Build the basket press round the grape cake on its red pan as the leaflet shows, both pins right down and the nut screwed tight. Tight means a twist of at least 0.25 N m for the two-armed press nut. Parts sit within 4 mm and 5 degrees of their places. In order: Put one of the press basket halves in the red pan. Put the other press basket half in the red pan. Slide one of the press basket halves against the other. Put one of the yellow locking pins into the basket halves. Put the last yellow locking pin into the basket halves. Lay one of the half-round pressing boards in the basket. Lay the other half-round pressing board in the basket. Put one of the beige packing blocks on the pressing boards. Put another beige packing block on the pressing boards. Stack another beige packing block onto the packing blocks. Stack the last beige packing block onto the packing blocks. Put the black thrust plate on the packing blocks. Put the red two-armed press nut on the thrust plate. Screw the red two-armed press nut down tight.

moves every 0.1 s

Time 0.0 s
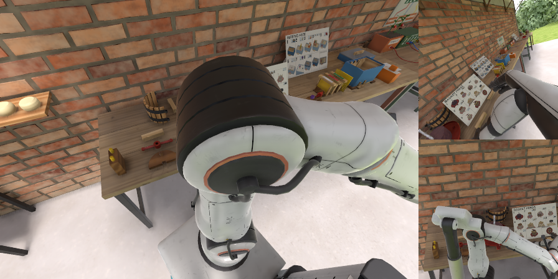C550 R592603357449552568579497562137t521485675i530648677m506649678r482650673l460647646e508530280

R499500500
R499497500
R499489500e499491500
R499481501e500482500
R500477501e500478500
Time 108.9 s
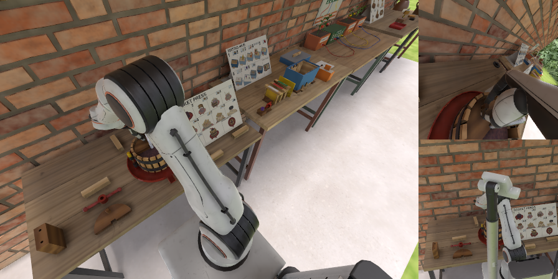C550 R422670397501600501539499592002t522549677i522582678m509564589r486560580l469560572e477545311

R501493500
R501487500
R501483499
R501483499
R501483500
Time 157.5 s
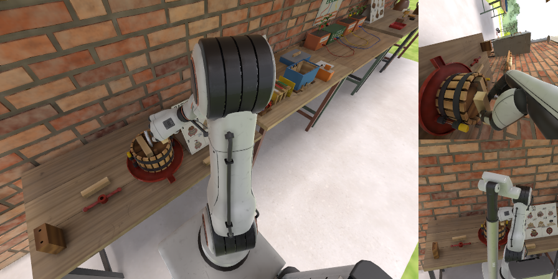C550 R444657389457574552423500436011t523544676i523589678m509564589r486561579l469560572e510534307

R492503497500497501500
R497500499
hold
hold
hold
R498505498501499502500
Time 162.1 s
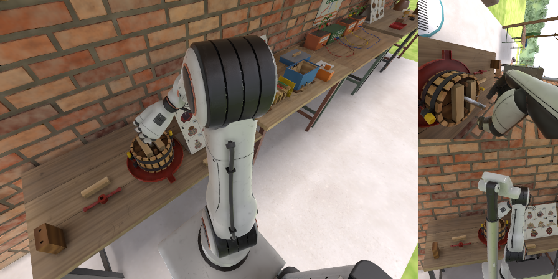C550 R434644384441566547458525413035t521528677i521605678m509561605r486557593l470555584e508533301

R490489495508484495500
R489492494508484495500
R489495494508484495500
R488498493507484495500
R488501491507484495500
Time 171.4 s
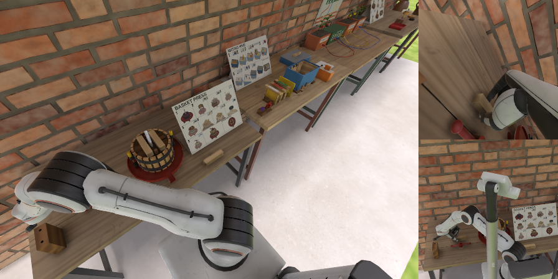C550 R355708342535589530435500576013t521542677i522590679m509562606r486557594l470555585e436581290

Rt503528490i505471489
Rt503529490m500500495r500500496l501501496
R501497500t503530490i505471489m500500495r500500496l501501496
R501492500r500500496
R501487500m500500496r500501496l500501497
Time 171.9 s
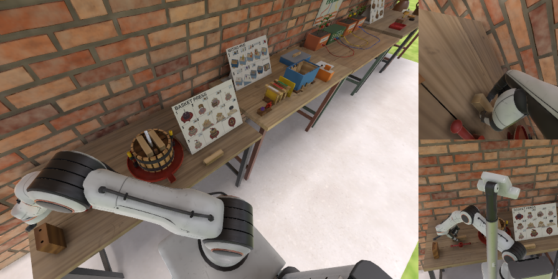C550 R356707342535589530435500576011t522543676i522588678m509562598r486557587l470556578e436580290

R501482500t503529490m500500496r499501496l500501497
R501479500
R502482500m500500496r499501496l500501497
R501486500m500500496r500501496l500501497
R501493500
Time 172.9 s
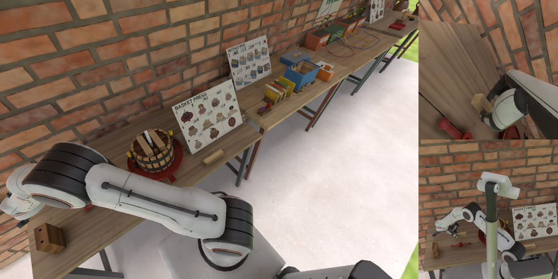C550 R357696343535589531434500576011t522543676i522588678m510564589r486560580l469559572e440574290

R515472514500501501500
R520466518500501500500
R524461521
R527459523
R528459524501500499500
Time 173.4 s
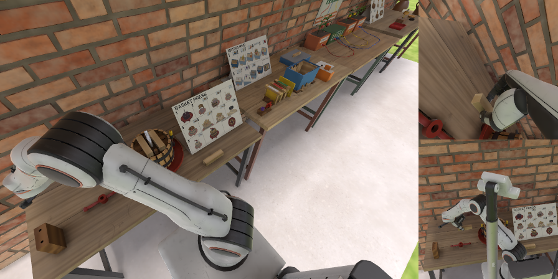C550 R368677354534589531435499576011t522543676i522588678m510564589r486560580l469559572e452559294

R529459524
R531461524501500499500
R532463526
R535468528501501499500
R537473528
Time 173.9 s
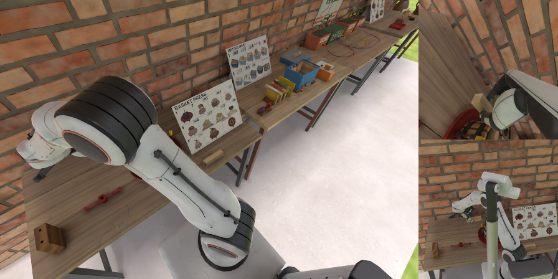C550 R385658368535588532435498576011t522543676i522588678m510564589r486560580l469559572e469545296

R540480530501502499500
R543485532
R544490531500502499500
R544492530500503499500
R542495525500503499500
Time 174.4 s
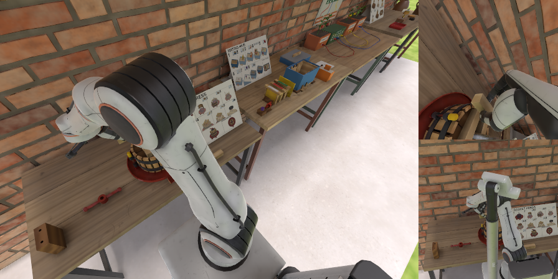C550 R408652385536588531438499578011t522543676i522588678m510564589r486560580l469559572e483538298

R537496520
R528497513501502499500
R520497508
R510498503500501500500
hold
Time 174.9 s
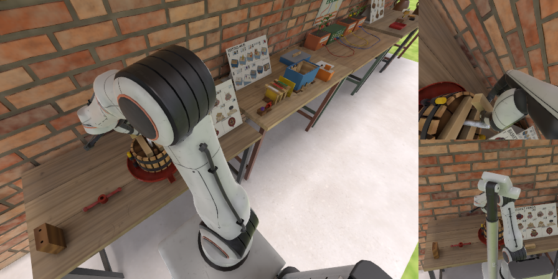C550 R419651390537588530439499579011t522543676i522588678m510564589r486560580l469559572e490536298

R501499499
hold
hold
hold
R503504497500500499500
R505510495
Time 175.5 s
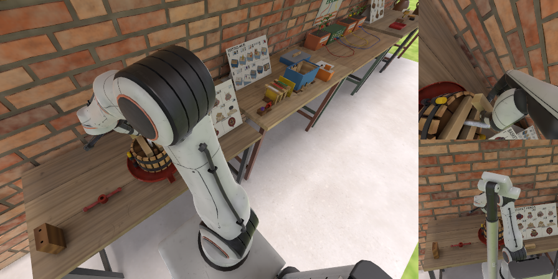C550 R419651390538588530439499580011t522543676i522588678m510564589r486560580l469559572e489536298

R505514495
R503514497
R502513498
R501511499
R501508500
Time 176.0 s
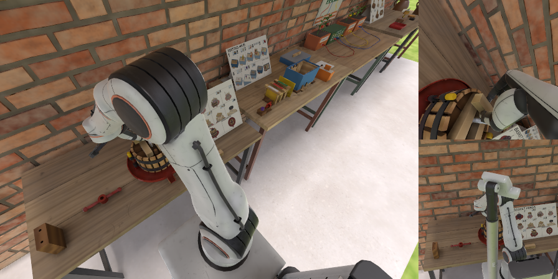C550 R420659388538587530439500580011t522543676i522588678m510564589r486560580l469559572e487537300

R501506500
hold
hold
hold
Rt501515496i502485496
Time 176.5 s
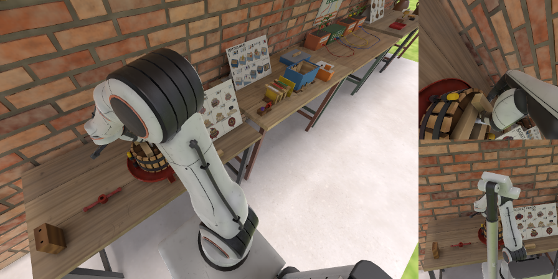C550 R420661389538588530439500580011t522543676i522588678m510564589r486560580l469559572e486538300

Rt499500500i500499500
Rt500499500i500501500
Rt500498500i500501500
Rt500498500i500501500
Rt500498500i500502500
Rt500497499i500503499
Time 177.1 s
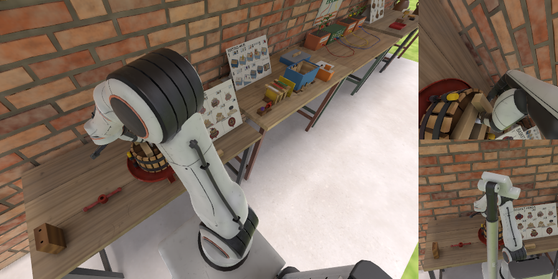C550 R420661389538587530439500580016t522541676i522591679m510564589r486560580l469559572e486538300

Rt500496499
hold
Rt500497500
R501496499t500501501m500499507r500497504l500499502
R500490498i500501500m499499508r500498509l501497508
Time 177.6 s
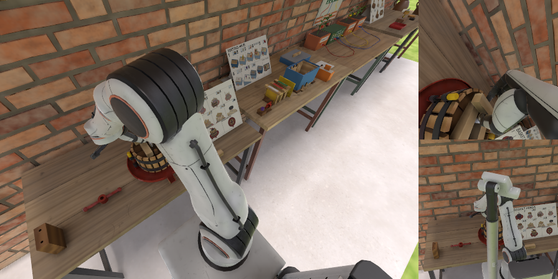C550 R420661389538587530439500580021t522536676i522594678m510564589r486560580l469559572e486537300

R499483497m499499507r500500507l501498505
R498477497r500499504l501498508
R497477497m500500503r500500503l501499506
R498483498m500500503
R499489499m500500503r500500503
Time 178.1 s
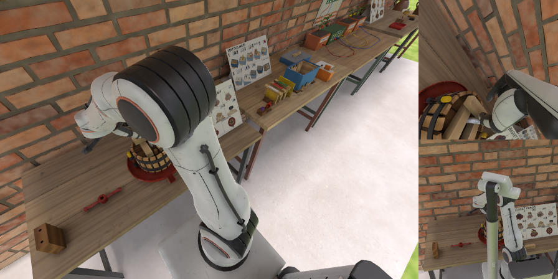C550 R419651387538588530439499579019t522538676i522595678m509562598r486558589l470556583e490535297

Rm500500503r500500503
Rm500500503r500500503l500500501
Rm500500503r500500503
Rm500500503
R504496499499501500500t499493500i499507500m500500503
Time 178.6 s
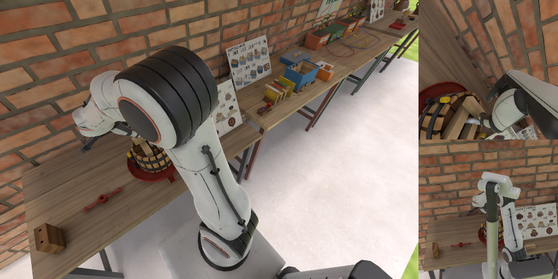C550 R418650387538588530439500580019t522538676i522595678m509561603r486557594l470556585e490535297

R508491498497502501500t499490500i499510500m500501503
R516485499493504501500
R525481503489505500500t500495500
R532485509486505501500i500501500
R538493514483505502500
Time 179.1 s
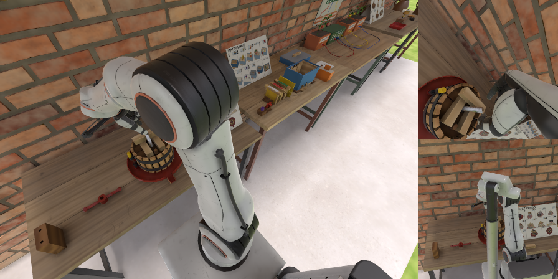C550 R428643388539591513445511583034t521528676i521605678m509562605r486557594l470556585e497533295

R542501516482505503500
R544508516483504504500
R545513515484504505500
R545517513484504506500
R546519512484503508500
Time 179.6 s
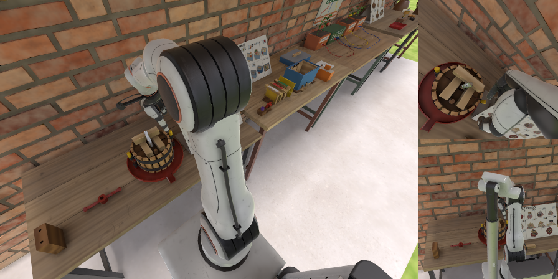C550 R451649394531593481449534579035t521528676i521605678m509562605r486557594l470556585e501534303

R547521511486503510500
R547523510487503512500
R546525509489503513500
R547526508491503514500
R548528507492503515500
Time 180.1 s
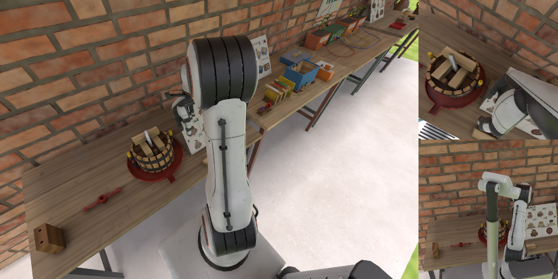C550 R474662398508590458444539573035t521528676i521605678m509562605r486557594l470556585e508538317

R548528506494503515500
R548529505496504516500
R546530503498504516500
R547531502500503516500
R545531501502503516500
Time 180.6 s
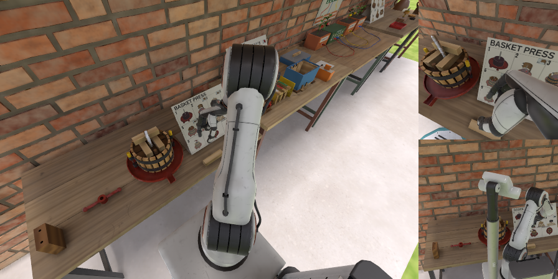C550 R496676401481586452438528573035t521528676i521605678m509562605r486557594l470556585e524549334

R545531499504504516500
R543530497505505515500
R537527497506505513500
R528521497505503510500
R519514497503502506500
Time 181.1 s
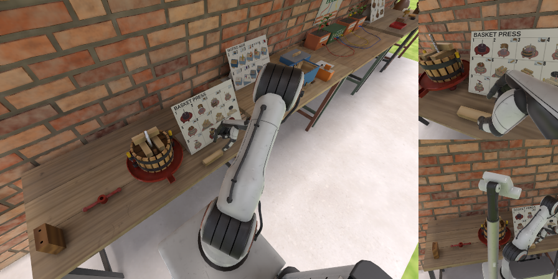C550 R517692402454580461439504579035t521528676i521605678m509562605r486557594l470556585e544564343

R510508498502502503500
R503503498
hold
hold
hold
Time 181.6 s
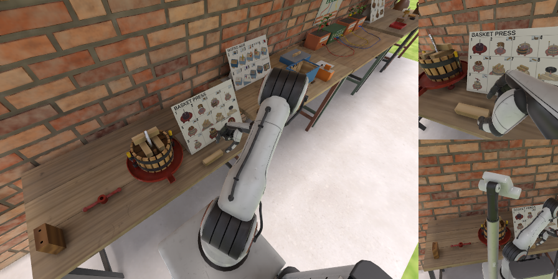C550 R521695401450579464441499580035t521528676i521605678m509562605r486557594l470556585e547567344

hold
hold
hold
R498499498
hold
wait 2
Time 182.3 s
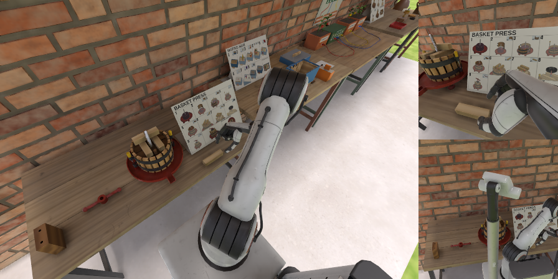C550 R520695401450579464441499580035t521528676i521605678m509562605r486557594l470556585e547566344

R496505497500499500500
R493511495500498500500
R490515493499498500500
R490515493500498499500t500503500i500498500
R491514493r500500499
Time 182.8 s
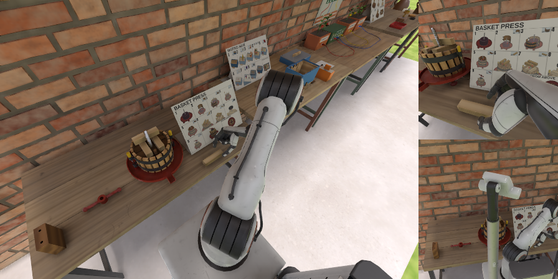C550 R517701399452579462438500578034t521528677i521605678m509562605r486557594l470556585e546569346

R493511494500500500500t501509499i501492499m500500497r500500497l501500497
R494510494t500503500i500497500m500499500r500499500l501500500
R494510495t500504500i500497500m500500501r500500501
R494509495t500502501i500498501
R495507496
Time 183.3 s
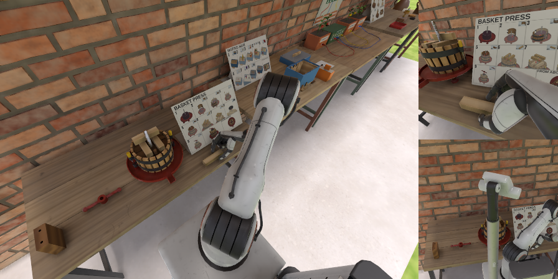C550 R513708396451579462438500578024t521535677i522599678m509562605r486557594l470556585e546572348

R497504497t500504500i500496500
Rt500505500i500495500
Rt500505500i500495500
Rt500504500i500495500
Rt500505500i500495500
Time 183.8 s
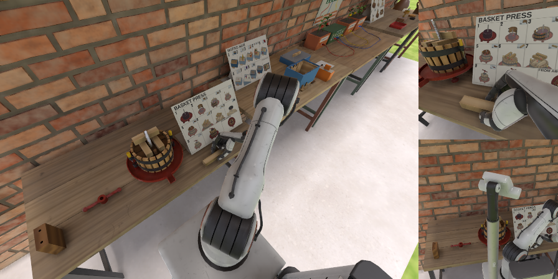C550 R513709396451579462438500578015t522542677i522593678m509562606r486557594l470556585e546572349

Ri500495500
Rt500504500i500498500
Rt500508498i500492498m500500499r500500499l500500499
Rt501518494i502481494m500499495r500500496l500500496
Rt502529490i504471490l501500496
Rt503528490i505471490m500500495r500500496l501501496
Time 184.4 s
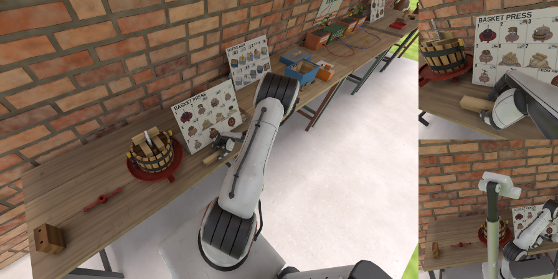C550 R513709396451579462438500578010t521545676i521590678m509561601r486557590l470556581e546572349

R500498499t503529490i505470489m500500495r499500496l501501496
R500493499r499500496
R500487499m500500496r500501496l500501497
R499482499m500500496r500501496l500501497
R499480500
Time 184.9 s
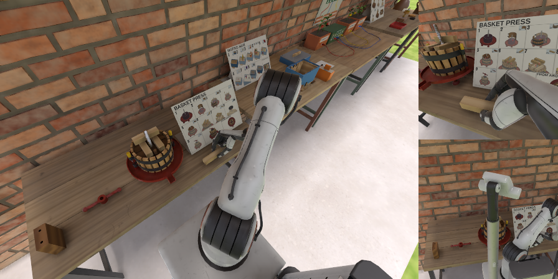C550 R513704396452579462438500579010t521545676i522590678m510562596r486558585l470557577e545569347

R500482500m500500496r500501496l500501497
R500487499m500500496l500501497
R499493499
Rm499501497r499502498l500501498
hold
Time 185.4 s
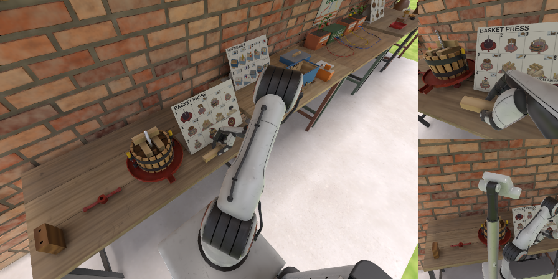C550 R513698396452579462438500578010t521545676i522590678m509563590r486559580l469559572e544565344

R500500499
hold
R500499499
R497495499
R492489499
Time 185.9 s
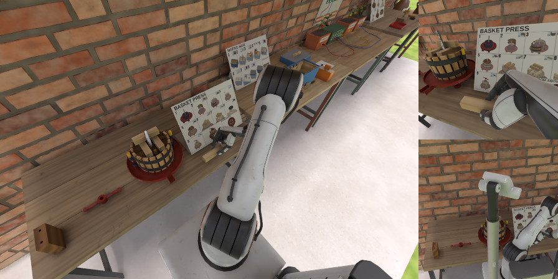C550 R512697396451579462438500578010t521545676i522590678m509563589r486560580l469559572e544565344

R485482497
R479474495
R474468493500499501500
R469464491
R467462489499500501500
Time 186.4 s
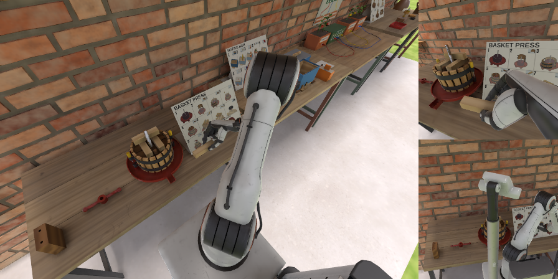C550 R499682393452579462438499578010t521545676i522590678m509563589r486560580l469559572e535553336

R467462488499500501500
R467463489
R465464489499499502500
R464467489
R462469490499500502500
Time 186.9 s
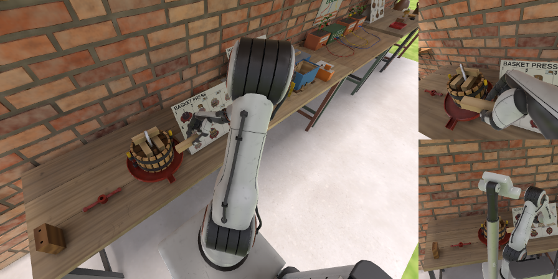C550 R480662387451578461437500578010t521545676i522590678m509563589r486560580l469559572e523541321

R458473491
R455478492
R454484493
R451488494500501502500
R454492495
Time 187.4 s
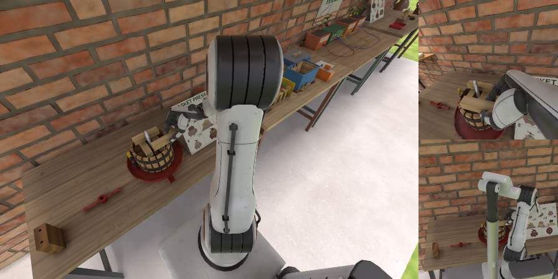C550 R454653383450577460437499578010t521545676i522590678m509563589r486560580l469559572e514536311

R460493496501502501500
R469495497
R478496498
R488498499
hold
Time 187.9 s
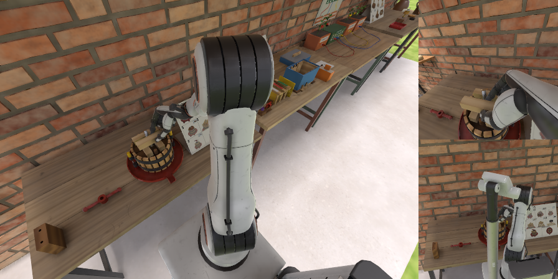C550 R441651382449577461438499579010t521545676i522590678m509563589r486560580l469559572e510535309

R500499499
hold
hold
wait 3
R502500500
hold
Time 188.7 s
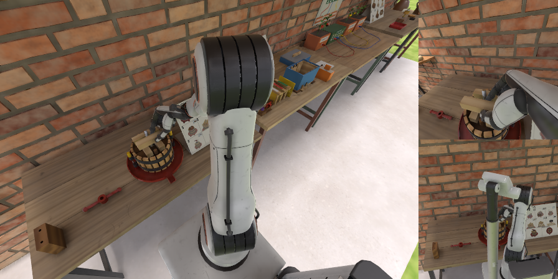C550 R442651382449577462439499579010t521545676i522590678m509563589r486560580l469559572e510535309

R501499500
hold
hold
R498504503
R495509506
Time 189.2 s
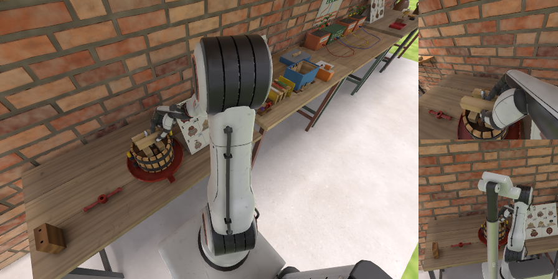C550 R441653383449577462439499579010t521545676i522590678m509563589r486560580l469559572e510535310

R496513506
R498514503
R500514500
R500511499
R501509499
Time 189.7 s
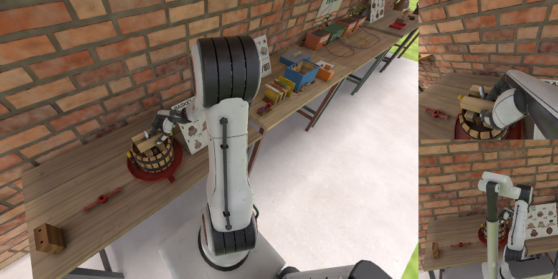C550 R440660384449577461439499579010t521545676i522590678m509563589r486560580l469559572e509538316

R501506500501501500500
R501503500
hold
hold
Rt501515496i503485496
Rt500499500i500499500
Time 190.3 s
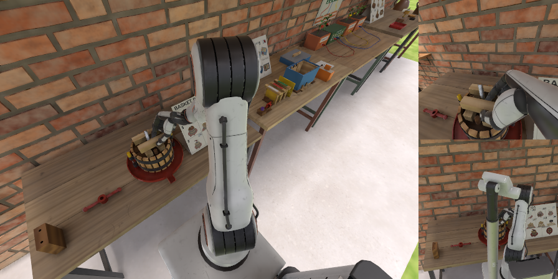C550 R440661384449577462439498579010t521545676i522590678m509563589r486560580l469559572e508539317

Ri500501500
Rt500498500i499501500
Rt500499500i500502500
Rt500498500i500502500
Rt500497500i500503500
hold
Rt500497500i500501500m500497505r500498506l500499502
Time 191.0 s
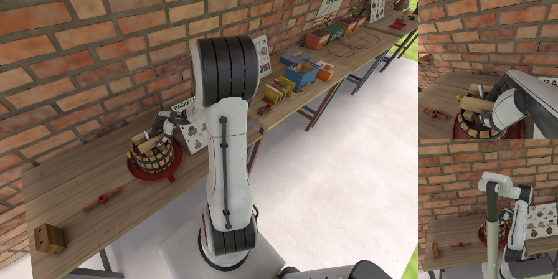C550 R440661384449577462439498579017t521541677i521594678m509563589r486560580l469559572e508539317

hold
R501496500m500497505r501498506
R502490500m500501508r501499506l501496505
R504483501m500501507r500499506l501496505
R505479502m500501506r499500506l501498508
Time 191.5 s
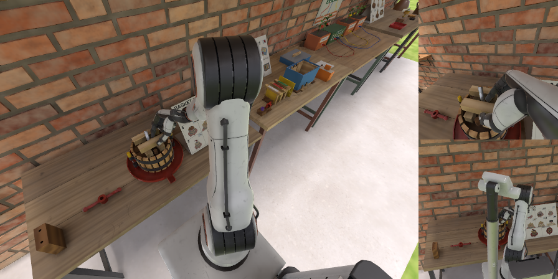C550 R441658385448577463439498579018t521538677i522596679m509560599r487557590l469555578e509537315

R505479503m500500503r499500503
R504483502m500500503r500500502l501501504
R502490501m500500503r500500501l501500502
R501496500m500501503l501500502
hold
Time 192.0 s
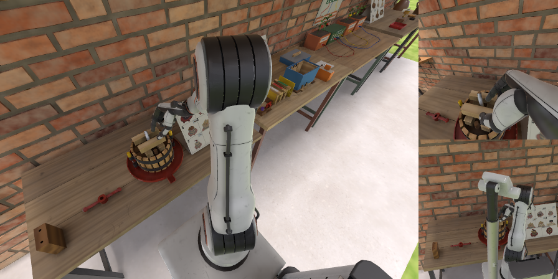C550 R442650386449577462439498579019t521538677i522596679m509560604r486557594l470555584e510536311

Rm500501502
Rm500501502
R500495500500500501500t500495500i499504499
R499487501t500494500
R500478500499500501500i500504500
R500470499
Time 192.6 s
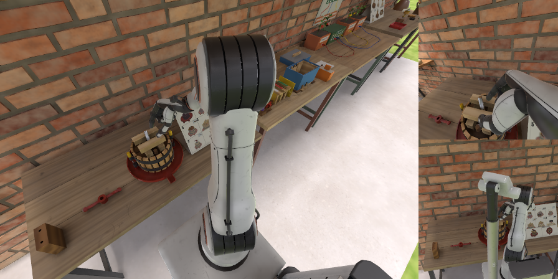C550 R442644386447576462439498579027t521533677i521600678m509562606r486557594l470555585e511535308

R501471499500500500500
R501478498
R501486498500500499500
hold
hold
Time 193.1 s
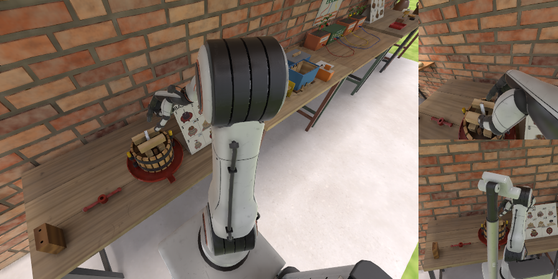C550 R442635386448577462440498580027t521533677i522600678m509562606r486557594l470555585e512533301

hold
hold
B501497500
B503487500
B507474500
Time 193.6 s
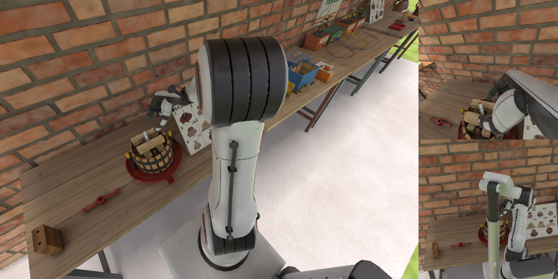C550 R442635386448577463440498580027t521533677i522600678m509562606r486557594l470555585e512533301

B511461500
B513451500
B514444499
B515442499
B515443500
